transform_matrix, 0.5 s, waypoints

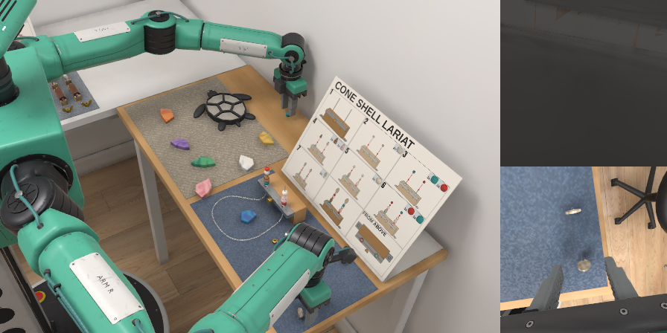R 496 -472 43, 0 -1 -100, 10 -99 1, 54. L 797 154 28, 1 0 -100, 10 -100 0, 32. Base. Camera 147 -953 1025, 31 65 -70, 91 -42 1
right matrix: 0.995 0.101 0.000 0.496 0.101 -0.995 -0.006 -0.472 0.000 0.006 -1.000 0.043; gripper: 0.054
left matrix: 0.995 0.099 0.007 0.797 0.099 -0.995 -0.003 0.154 0.006 0.003 -1.000 0.028; gripper: 0.032
base: 0.000 0.000 0.000

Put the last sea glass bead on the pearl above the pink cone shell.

right matrix: 0.995 0.101 0.002 0.495 0.101 -0.995 -0.008 -0.472 0.001 0.008 -1.000 0.043
left matrix: 0.995 0.099 0.007 0.797 0.099 -0.995 -0.003 0.153 0.006 0.004 -1.000 0.005
